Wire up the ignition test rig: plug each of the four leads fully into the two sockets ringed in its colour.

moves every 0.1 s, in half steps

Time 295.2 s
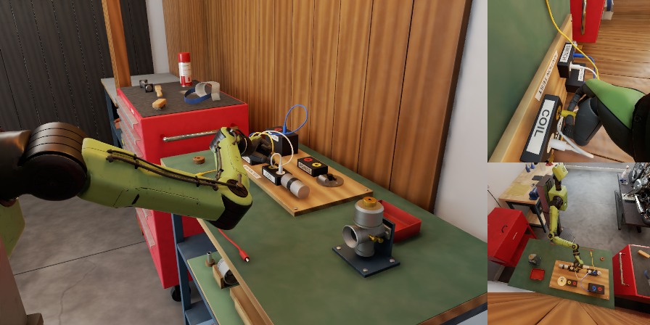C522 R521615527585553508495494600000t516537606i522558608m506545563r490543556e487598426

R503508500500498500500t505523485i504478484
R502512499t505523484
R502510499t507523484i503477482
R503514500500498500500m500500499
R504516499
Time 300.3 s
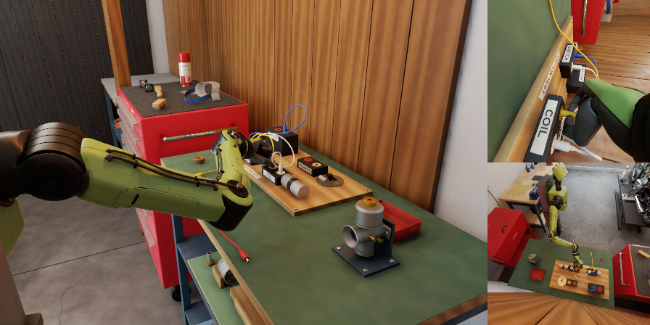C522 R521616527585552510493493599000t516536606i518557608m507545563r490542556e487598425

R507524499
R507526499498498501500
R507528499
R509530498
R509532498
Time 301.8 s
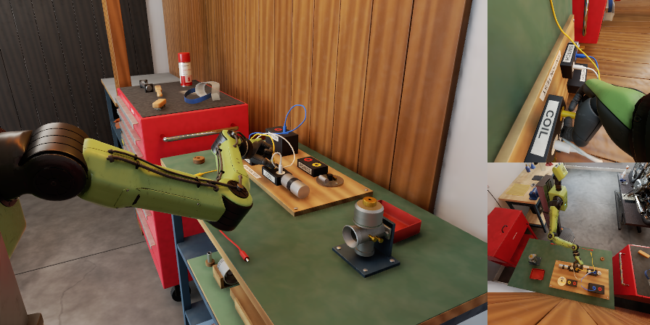C522 R521617527584553508494494600007t518531606i518563607m506544572r490540565e487598426

Rt501496501i499502500
Rt499500500m500500502
hold
hold
R480486498t500499500i500501500
R455470496t500499500
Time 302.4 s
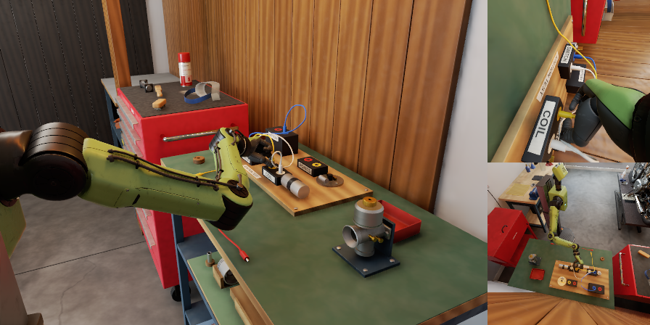C522 R519614526585553508495494600010t517529606i518565608m507543575r490540566e487598426

R431456495504500505500
R423450491508502509500
R431452477510510515500
R450462458511520517500
R477480447510528518500
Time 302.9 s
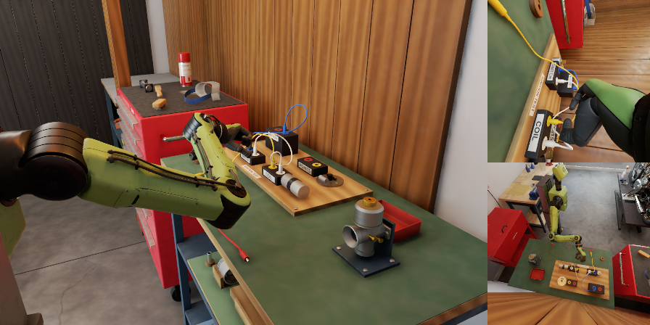C522 R502603520579561505505486599011t517529606i518565608m506543575r490540566e486598428

R498496444508534516500
R512508446509536514500
R518512446510536512500
R519516451509536511500
R517518455509536511500
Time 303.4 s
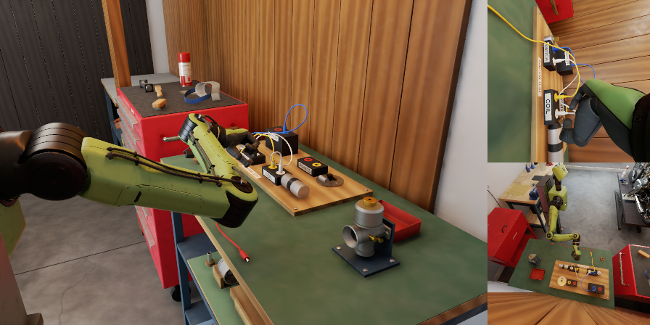C522 R505606506570570487537480591011t517529606i518565608m506543575r490540566e490595424

R515520462509534511500
R513518469508530509500
R514514476506526508500
R512512483505520506500
R508508491
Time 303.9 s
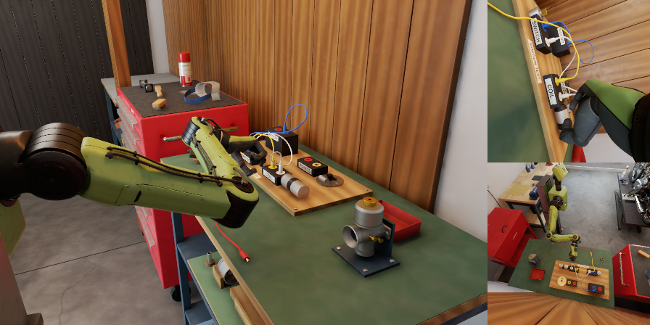C522 R508611499560576477558478578011t517529606i518565608m506543575r490540566e490595423

R502502496501504502500
hold
hold
hold
R500496500
R500488500e500488500
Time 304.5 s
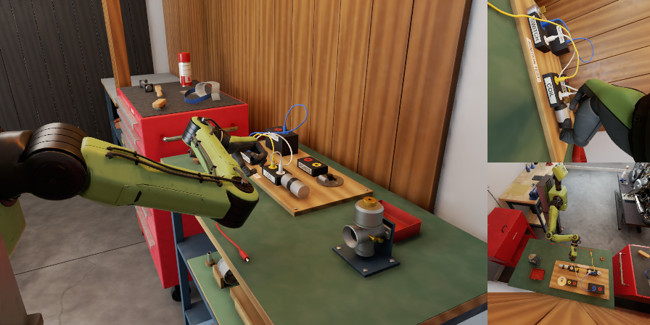C522 R508610499560577476559478578011t517529606i518565608m506543575r490540566e490595423

R500480500e500478500
R500472500e500470497
R499466498e500466500
R500456500e500458500
R500450500e501454502
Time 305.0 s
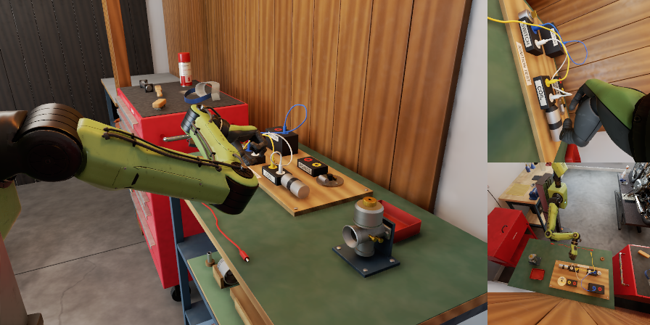C522 R508601499560577476559478578011t517529606i518565608m506543575r490540566e490587423

R500444500e500450503
R499442498e500450503
R499446498e501452502
R500452500e500454500
R502456499e502454499
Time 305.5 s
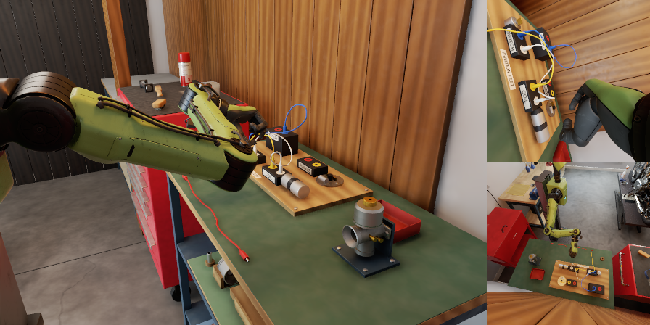C522 R508587499560577476559478578011t517529606i518565608m506543575r490540566e490574424

R502454499e500454500
R499452498e500452500
R499450498e500454500
R499452498e500454500
R500452500e500454500
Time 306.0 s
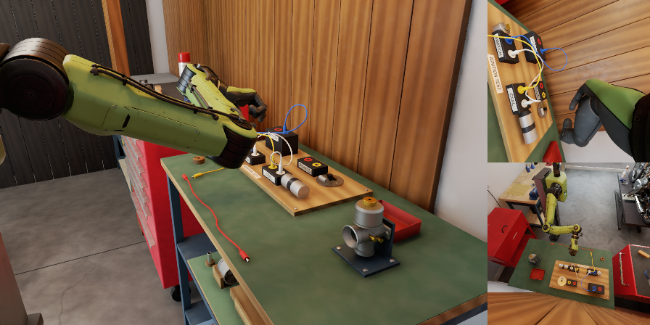C522 R508575499560576476559478578011t517529606i518565608m506543575r490540566e490561424

R500452500e500454500
R500452500e500452500
R502452499e500452500
R502452499e500452500
R499452498e500454500
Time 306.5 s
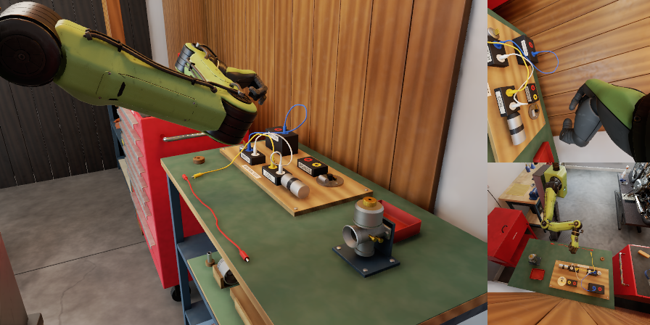C522 R508563499560576476559478578011t517529606i518565608m506543575r490540566e490549424

R499452498e500454500
R499454498e500454500
R500452500e500452500
R500450500e500452500
R500450500e500452500
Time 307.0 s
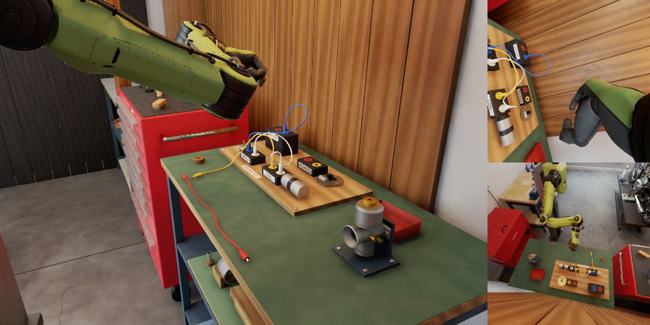C522 R508550499560577476559478578011t517529606i518565608m506543575r490540566e490536424

R502454499e502454499
R502452499e500452500
R499452498e500452500
R499452498e500454500
R499456498e502454499
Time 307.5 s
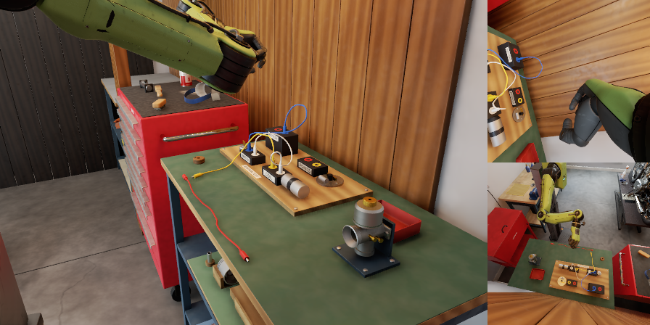C522 R508538499560577476559478578011t517529606i518565608m506543575r490540566e490524424

R500462500e500456497
R500472500e500466497
R500482500e500478497
R500490500
hold
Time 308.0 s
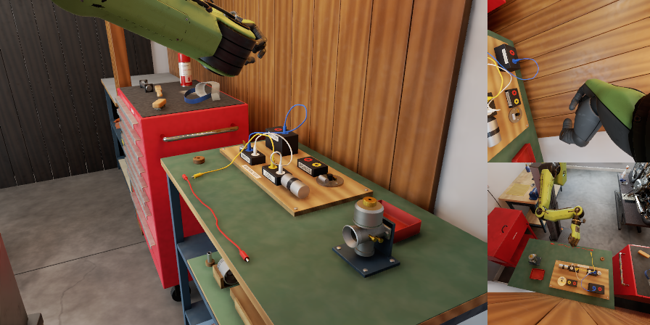C522 R508533499560577476559478578011t517529606i518565608m506543575r490540566e490516423

hold
B502500500
B510500498
B521500494
B534499486
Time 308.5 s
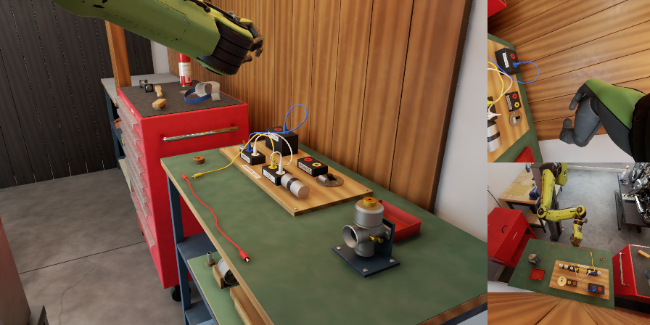C522 R506532504560577477558478578011t517529606i518565608m506543575r490540566e489516428

B545499479
B554498477
B561498477
R500500500 B566497476
B569497477
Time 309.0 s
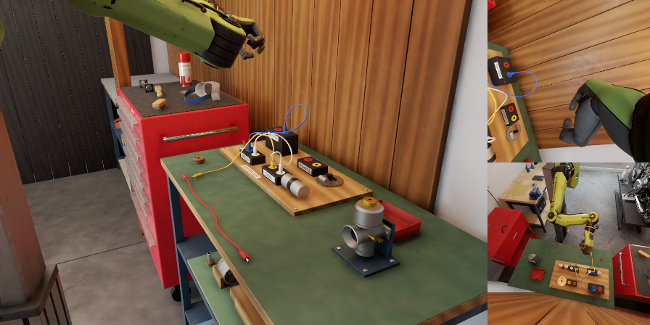C522 R508532525558577473564478574011t517529606i518565608m506543575r490540566e486516448

B569497478
B566497481
B562498483
R500498497 B555498486
B547498489
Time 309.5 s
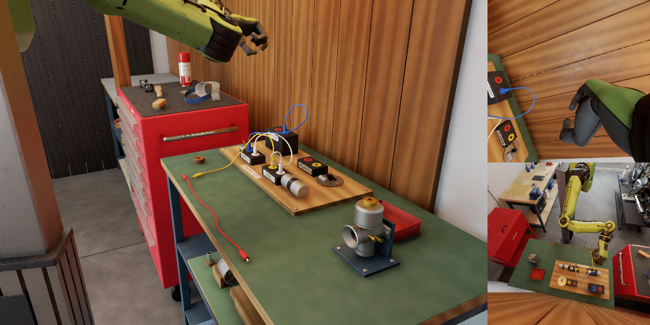C522 R512533548556577469569478569011t517529606i518565608m506543575r490540566e484516474

B536498491
B524499496
B512499500
hold
hold
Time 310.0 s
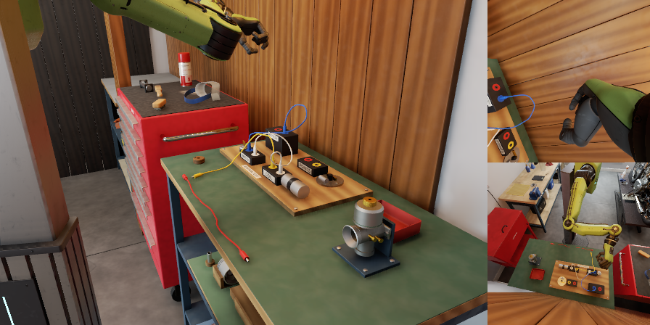C522 R512532555556577468570478568011t517529606i518565608m506543575r490540566e483516483

hold
hold
hold
hold
hold
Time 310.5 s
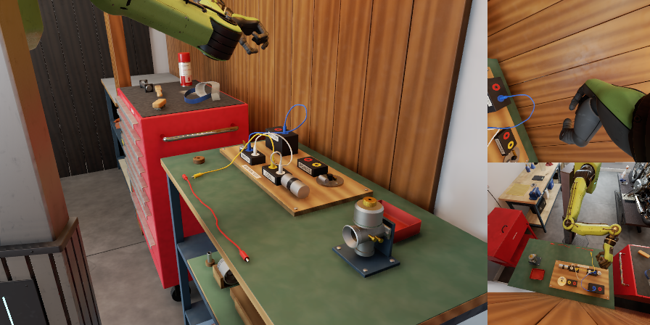C522 R512532555556577468569478568011t517529606i518565608m506543575r490540566e483516483

hold
R497522490501508504500 B500500500
R494546484500516510500
R491568476500524513500
R489578471500528516500
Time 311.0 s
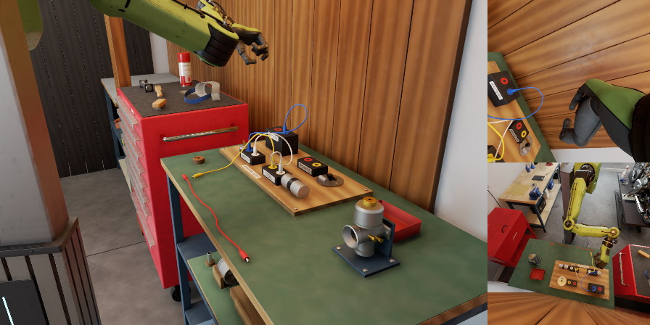C522 R510543551546581462579483559011t517529606i518565608m506543575r490540566e482520482

R484588469501530517500
R482592468501532517500
R477594469503534516500
R471594472503534516500
R468592474504534515500
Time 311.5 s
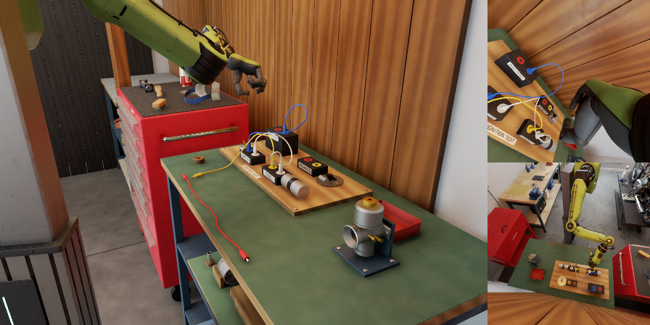C522 R504567543521587454594495533011t517529606i518565608m506543575r490540566e474530482

R465590477504534515500
R461588481506536513500
R455586483506536511500
R452584486508536509500
R449580488506536508500
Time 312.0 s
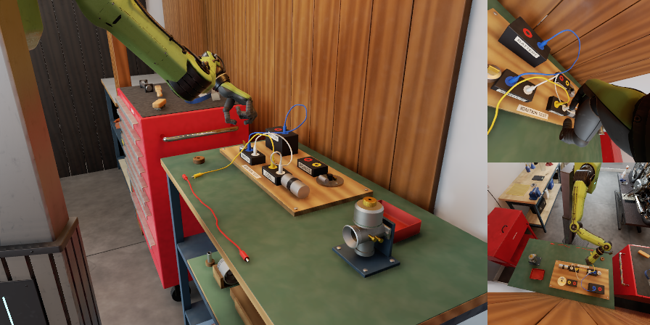C522 R492590538497590456600504501011t517529606i518565608m506543575r490540566e464540484

R444574489508536506500
R440570490507536505500
R438566491507536502500
R435562494506536501500
R437556496507536499500
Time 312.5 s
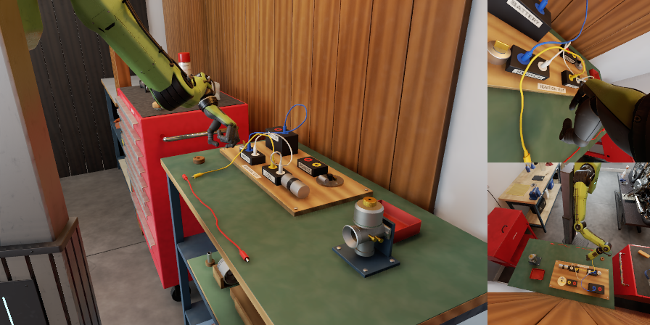C522 R475608536482592465595507469011t517529606i518565608m506543575r490540566e452547487

R437550496507536496500
R441544497506536495500
R443540498505538493500
R449534498504538492500
R455530499502536490500
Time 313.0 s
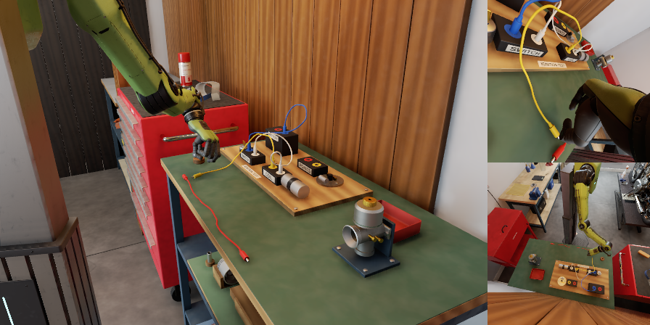C522 R461618536478595476580504440011t517529606i518565608m506543575r490540566e441550491

R467524498501534489500
R477520498500532487500
R490516500500526487500
R499514498500520490500
R503508500501512494500
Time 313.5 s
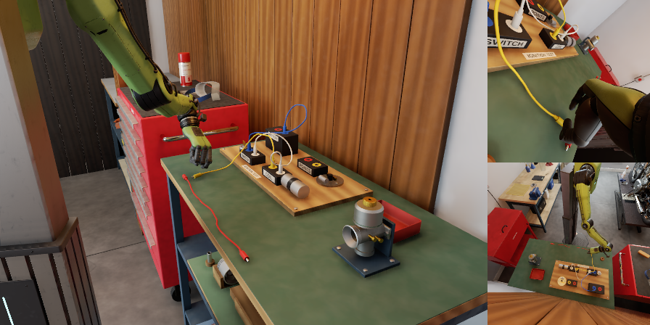C522 R457623536483597481564496423011t517529606i518565608m506543575r490540566e436550497

hold
R500500500500500500500
hold
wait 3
R511480514495498504500
R526462525489496509500
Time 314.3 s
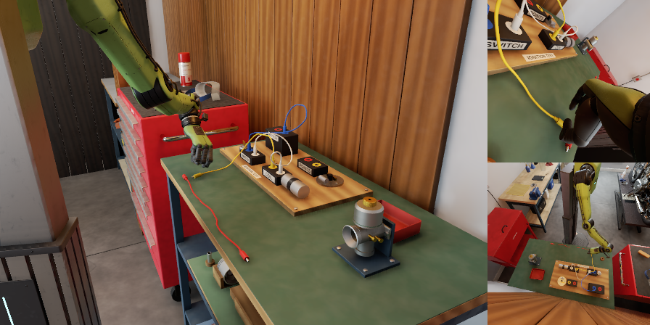C522 R459621537481596479564496423011t517529606i518565608m506543575r490540566e436549499

R540452526484494516500
R548458514483492520500
R557464512493492511500
R560470513506494498500
R550480513514496489500
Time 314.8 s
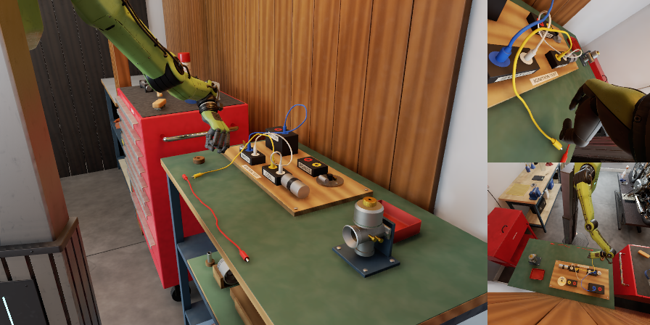C522 R472611542476593473569497427011t517529606i518565608m506543575r490540566e443539508

R533490512514498489500
R515496508509500492500
hold
R501500502
hold
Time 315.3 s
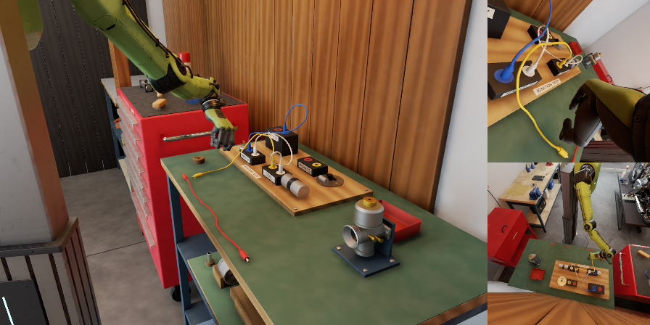C522 R475611543480596478569498427011t517529606i518565608m506543575r490540566e445540506

hold
R499500498
hold
hold
R499500498
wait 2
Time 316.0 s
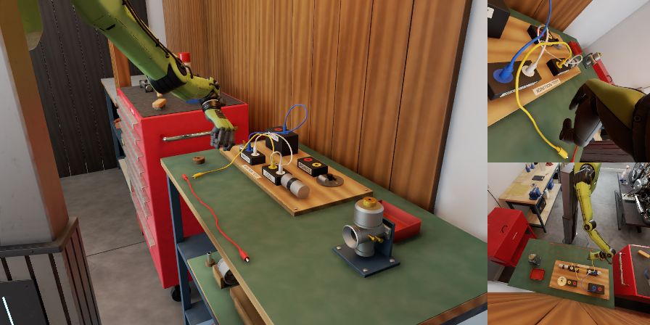C522 R475611543480595478569497427011t517529606i518565608m506543575r490540566e445540506

hold
R485510489496500501500
R468522477494500502500
R452532467491500502500
R443536466494502499500
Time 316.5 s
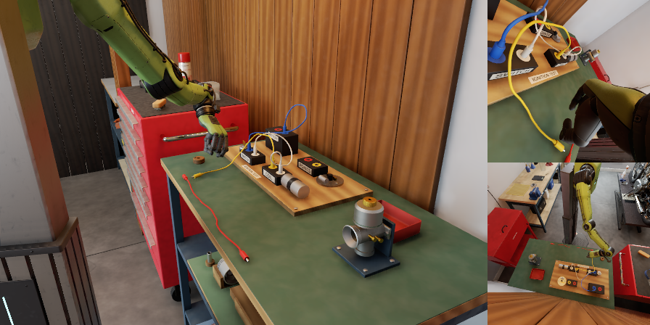C522 R468615538479594474568495427011t517529606i518565608m506543575r490540566e443543503

R436532476501506494500
R433526488508510491500
R452526496511510491500
R477530498512506493500
R494522499
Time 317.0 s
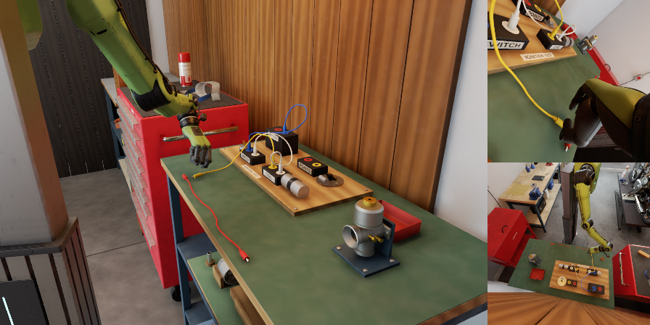C522 R457623535484597482563497423011t517529606i518565608m506543575r490540566e436550496

R498510501503502497500
hold
R500498503500500500500
R500498500
hold
hold
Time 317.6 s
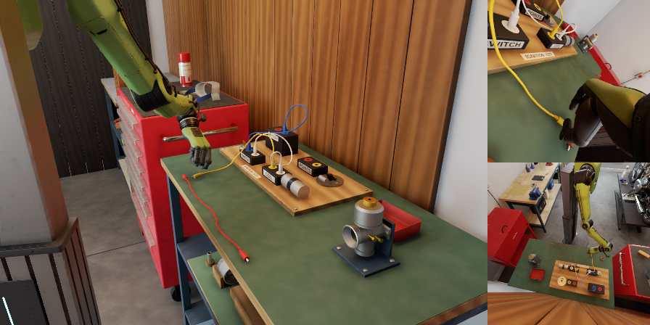C522 R457623536484597483563497422011t517529606i518565608m506543575r490540566e436550496

hold
hold
hold
R500500500
hold
R501500502
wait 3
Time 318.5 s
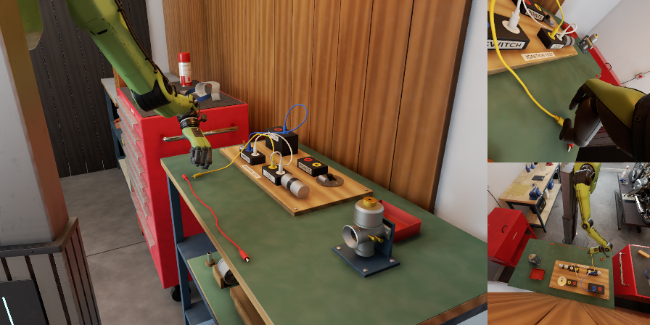C522 R457624536484597483563497422011t517529606i518565608m506543575r490540566e436550497

R502482514506494501500
R503466526511490501500
R493468519517484502500
R477482501520480502500
R464492475524480501500
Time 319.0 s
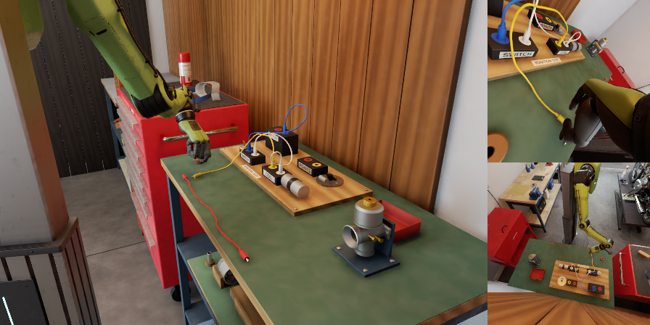C522 R455618539485599493572507431011t517529606i518565608m506543575r490540566e438553490

R459498456523486499500
R465514448508498501500
R479530455493508501500
R492534478483512501500
R500526500481512503500
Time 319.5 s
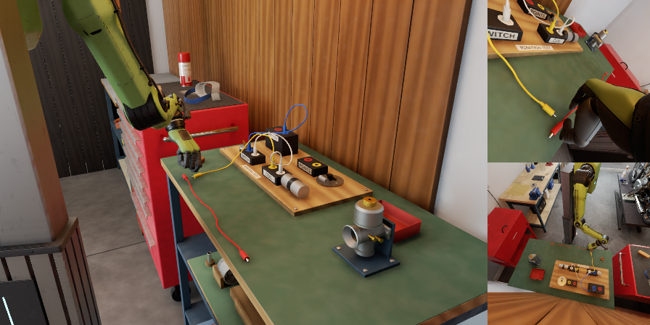C522 R449623529485599494571506430011t517529606i518565608m506543575r490540566e436557477

R502512506488508502500
hold
hold
R499498498500500500500
hold
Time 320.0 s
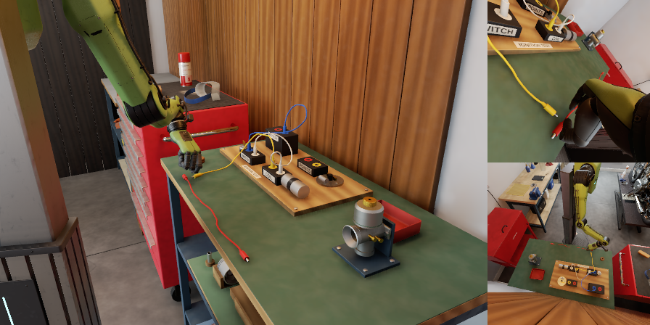C522 R449624529484598490569504428011t517529606i518565608m506543575r490540566e435556481

hold
hold
hold
hold
R511490517503496500500
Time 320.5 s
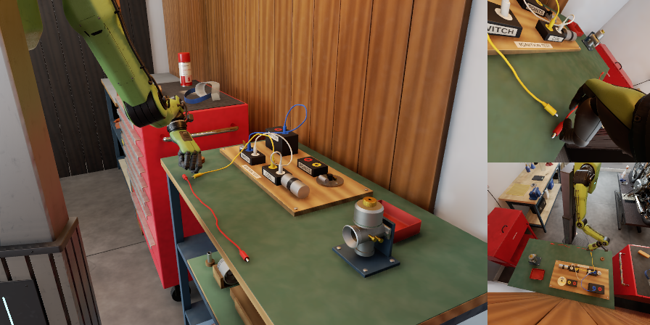C522 R449624530484598490569504428011t517529606i518565608m506543575r490540566e435556482

R522480533503494500500
R534472550501492502500
R538470555498490504500
R536476543489490509500
R528488521481494511500
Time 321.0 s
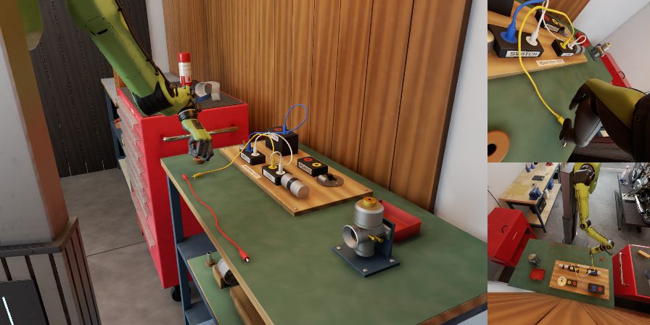C522 R458617541480597485575505434011t517529606i518565608m506543575r490540566e438551492

R511506491481506505500
R494522471486516496500
R487530469494518492500
R490528482498516491500
R495518491499510496500
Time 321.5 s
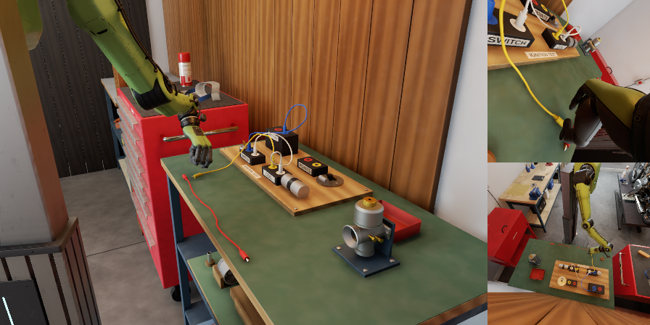C522 R457623536481596479566497425011t517529606i518565608m506543575r490540566e436549498

hold
hold
hold
hold
hold
hold
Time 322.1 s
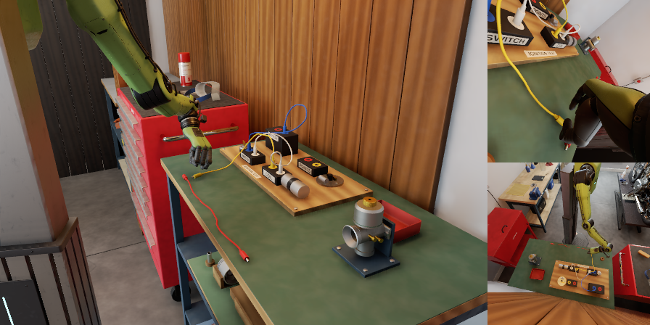C522 R457623536481596479565497424011t517529606i518565608m506543575r490540566e436549498

R496512498
R493522495501502502500
R493530495
R496534498503500503500t500501500
R499530498t500504499i500497499m500500499r500500499
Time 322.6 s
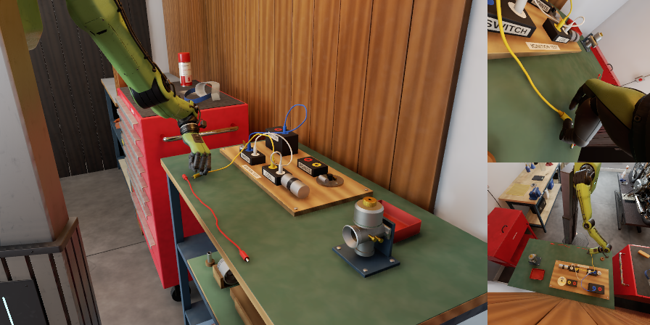C522 R456629535479596480565498424010t517529606i518565608m506543575r490540566e434548500

R500524500503500503500t500502500i500498500r501500500
Rt500504499i500496499r500500499
Rt500499500i500501501r500500501
R500504500t501502499i501497500m500500499r500500499
R500504500500500500500t501507497i501493498m500500497r500500497
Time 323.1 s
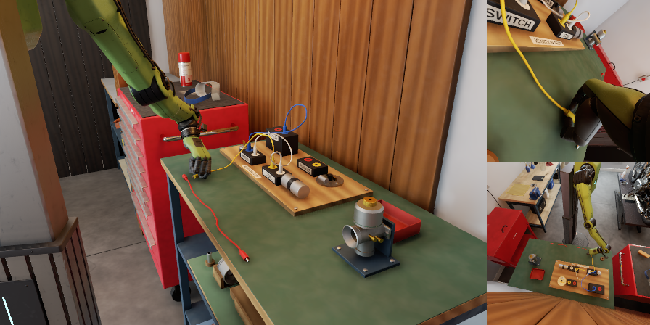C522 R456632535478596481565500424006t517532605i518562606m507543574r490540566e434547502

Rt501510496i501490496
Rt501509497i501491497m500500497r500500497
Rt501508497m500500497r500500497
Ri502492497m500500497
Ri502491496m500500497r500500497
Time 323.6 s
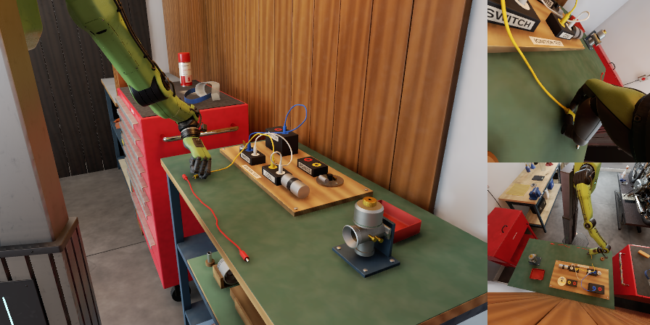C522 R456632535478596481565500424000t518537605i518559606m507543569r490540561e434548502

Rt501508496i502490496m500500497r500501497
Rt500508496m500500497
hold
Rt500509496m500500497r500501498
R498498501
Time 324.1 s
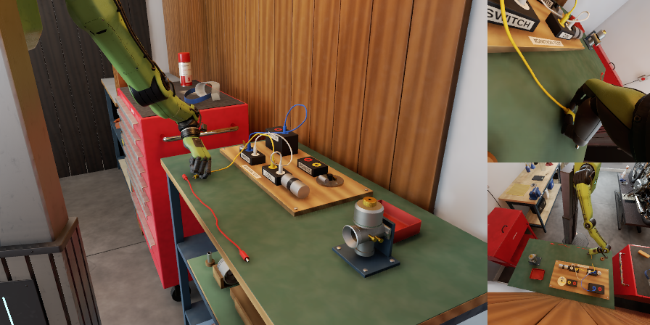C522 R456632535479596481565499424000t518537605i519559606m507543565r490541558e434548502

R498486501497500500500
R500472503494496502500t500507496i501491496m500501499r500501499
R501460502486492509500t500504498i500495497
R507452502482486515500t500503499i500496498
R518448509481482521500m500501500
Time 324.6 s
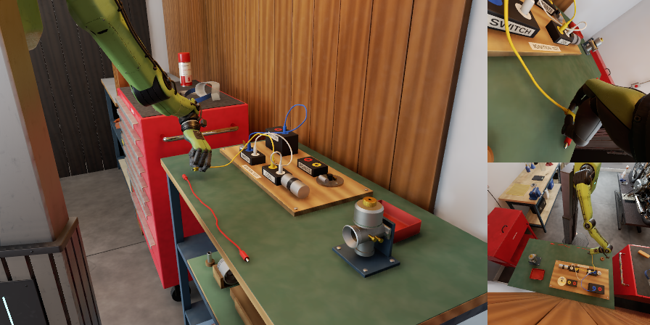C522 R456624535475593472569497428000t518536605i518559607m507544563r490543556e435547502

R526454510484478524500
R531468503486476524500
R534476498491474523500
R537480495492472522500
R539480496498470520500
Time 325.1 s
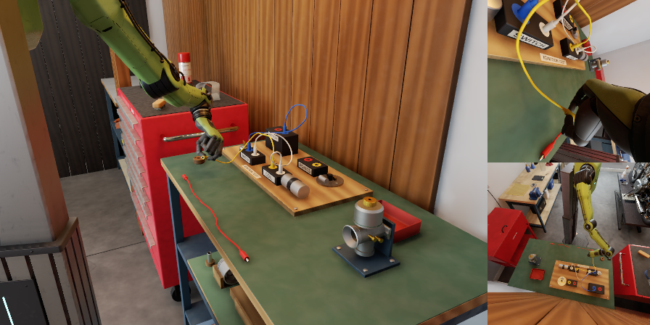C522 R464615535464582456583507444001t518536605i518559607m507545563r490543556e441543505

R543482501503468516500
R544484505508468509500
R543486511513470503500
R536490512513474500500
R529492513512480498500
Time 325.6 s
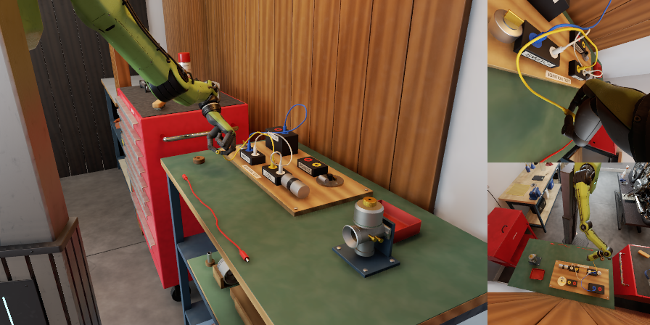C522 R475611536470583452594516469001t518536605i518559607m507545563r490543556e448544498

R518494509509488498500
R508498504504494499500
hold
R500500500
hold
B498500501
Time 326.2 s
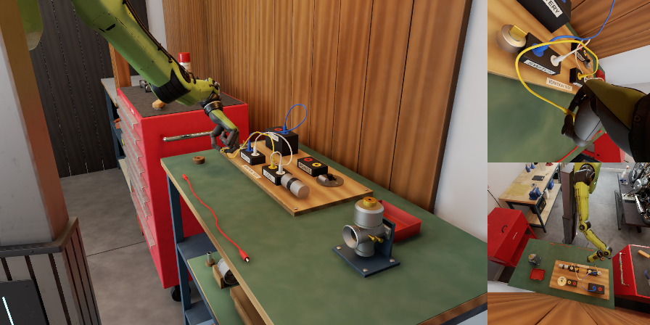C522 R477611537474585454596516476001t518536605i518559607m507545563r490543556e449544496

B491500504
B481500508
B470500512
B461499516
B452499519
